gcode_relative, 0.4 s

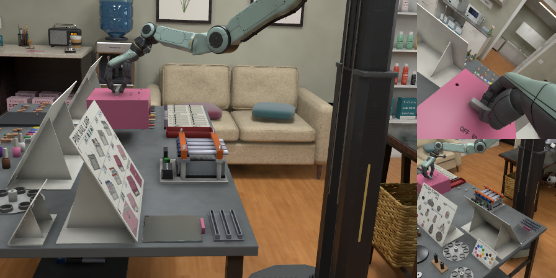R 733 -414 209, 5 0 -100, 100 -1 5, 8, tips 19 43 148, 31 70 150, 8 70 150, -13 51 68. Base. Camera 557 1608 577, -10 -96 -27, -100 9 4

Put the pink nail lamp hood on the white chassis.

G91 G1 X-0.4 Y-0.5 Z6.2 A0.0 B0.0 C0.0 S0.0
